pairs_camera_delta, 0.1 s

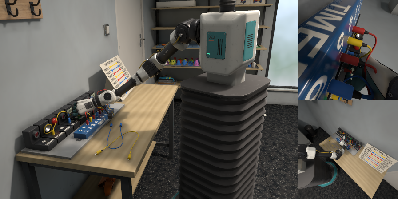R -425 80 1352, -78 26 57, -52 26 -82, 0, tips 16 36 106, 19 57 108, 7 45 63, -10 43 56, -22 42 50. Base. Camera 1307, -3 -94 -34

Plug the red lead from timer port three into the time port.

position x=+4 y=+10 z=+8 rotation rx=+0.2 ry=+0.1 rz=+0.0 grip=-1 thumb thumb_x=+4 thumb_y=+22 thumb_z=-14 index index_x=+4 index_y=-21 index_z=-15 middle middle_x=+0 middle_y=+0 middle_z=+0 ring ring_x=+1 ring_y=+0 ring_z=+0 little little_x=+0 little_y=+0 little_z=+0 | base forward=+0 left=+0 turn_left=+0.0
